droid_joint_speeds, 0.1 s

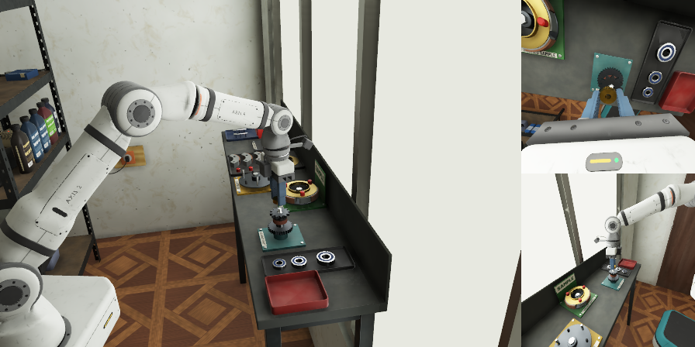R joints -42 43 70 0 67 -167, 545 442 130, 0 0 -100, 49 -87 0, 30. Torso joints 504. Camera 635 -608 700, -11 90 -43, 99 10 -5

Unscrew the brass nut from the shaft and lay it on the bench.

[-0.28, 0.18, -0.24, 0.01, 0.08, 0.20, 0.99, 0.000]
